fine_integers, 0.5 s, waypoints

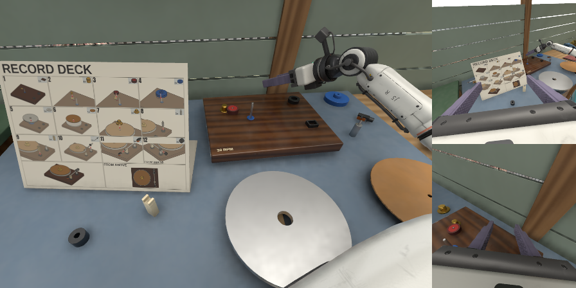R 632 -499 119, 84 14 -52, 16 -99 -1, 60. L 328 280 348, 65 -67 -35, -71 -70 3, 128. Base. Head -26 44. Camera 144 -37 431, 65 -32 -69, -44 -90 0
63167,-49934,11908,-26535,-2001,-14941,5974,32793,27995,34807,20907,-8476,14346,12800,0,0,0,-4601,7612

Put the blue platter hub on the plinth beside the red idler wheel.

58905,-69209,11838,-28651,4939,-15332,5974,32791,27994,34805,20910,-8477,14344,12800,1,-4,0,-4601,7612
